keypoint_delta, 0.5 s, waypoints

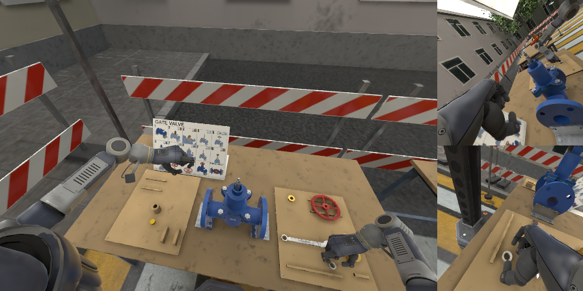R 437 759 131, -6 94 -34, -98 0 17, 22, tips 16 21 106, 16 73 108, 7 43 74, -10 40 66, -21 39 59. L -124 518 391, 44 89 9, -87 45 -19, 13, tips 18 -27 107, 17 -67 107, 6 -43 74, -10 -40 66, -22 -39 59. Base. Camera 1515, 0 70 71, 100 0 0

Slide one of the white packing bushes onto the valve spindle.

R501529499504501500495500501t500500500i500500500m500500499r500500500l500500500 L500500500496502499504498500t500500500i500500500m500500500r500500500l500500500 B500500500
